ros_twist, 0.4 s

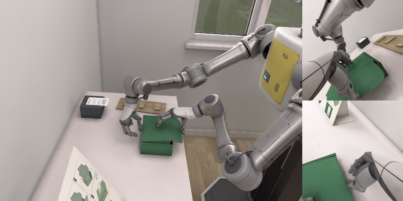R 691 11 855, -48 -5 -87, 71 57 -42, 17, tips 16 36 133, 25 70 135, 7 69 135, -11 44 71. L 532 -8 879, 34 -3 -94, -94 8 -34, 104, tips 8 16 131, 25 -112 135, 6 -113 135, -11 -113 132. Base. Camera 658 918 1598, -2 -85 -53, -100 -1 6

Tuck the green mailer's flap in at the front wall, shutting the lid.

right_twist: {linear: {x: 0.001, y: 0.000, z: 0.000}, angular: {x: 0.00, y: 0.00, z: 0.00}}
right_gripper: {position: 0.030}
right_thumb: {thumb_x: 0.000, thumb_y: -0.007, thumb_z: 0.001}
right_index: {index_x: 0.000, index_y: 0.000, index_z: 0.000}
right_middle: {middle_x: 0.000, middle_y: 0.000, middle_z: 0.000}
right_ring: {ring_x: 0.000, ring_y: 0.000, ring_z: 0.000}
left_twist: {linear: {x: 0.049, y: -0.009, z: 0.021}, angular: {x: -0.01, y: -0.10, z: -0.18}}
left_gripper: {position: 0.090}
left_thumb: {thumb_x: 0.000, thumb_y: -0.011, thumb_z: 0.001}
left_index: {index_x: 0.000, index_y: 0.000, index_z: 0.000}
left_middle: {middle_x: 0.000, middle_y: 0.000, middle_z: 0.000}
left_ring: {ring_x: 0.000, ring_y: 0.000, ring_z: 0.000}
cmd_vel: {linear: {x: 0.000, y: 0.000}, angular: {z: 0.000}}
